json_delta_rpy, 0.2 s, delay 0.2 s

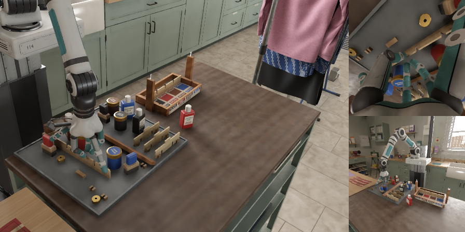R 565 -167 947, -1 0 -100, -3 100 0, 14, tips 0 -15 147, 114 -37 128, 9 12 147, -9 12 146, -111 -36 131. Base. Camera 1215 -725 1683, -43 70 -57, 82 57 9

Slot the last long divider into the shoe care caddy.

{"arm": {"position": {"x": 0.0, "y": 0.3, "z": -10.9}, "rotation": {"roll": 0.0, "pitch": 0.0, "yaw": -0.5}, "index": {"index_x": -0.8, "index_y": 1.1, "index_z": 1.2}}}
